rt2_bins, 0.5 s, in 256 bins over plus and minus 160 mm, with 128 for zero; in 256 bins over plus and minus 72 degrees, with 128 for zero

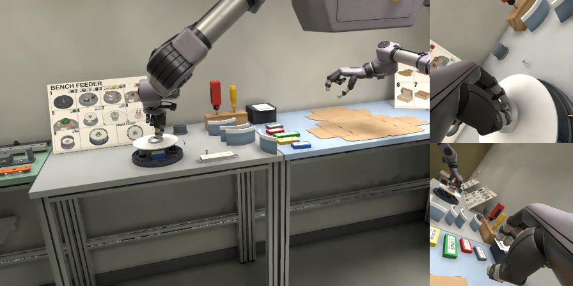R 430 -220 177, 25 51 -83, 37 74 56, 40, tips 15 19 124, 23 74 126, 5 75 125, -11 40 66, -27 38 60. L 401 522 96, 12 15 -98, -94 32 -6, 11, tips 16 -34 124, 22 -62 126, 5 -58 125, -11 -40 64, -27 -38 58. Base. Camera -885 591 503, 92 -20 -34, -23 -97 -6

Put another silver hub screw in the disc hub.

0 128 128 128 128 128 128 147 128 128 128 128 128 128 128 128 128 128 128 128 128 128 128 126 121 146 128 128 125 215 128 127 129 128 129 128 128 126 128 128 128 128 128 128 129 128 128 128
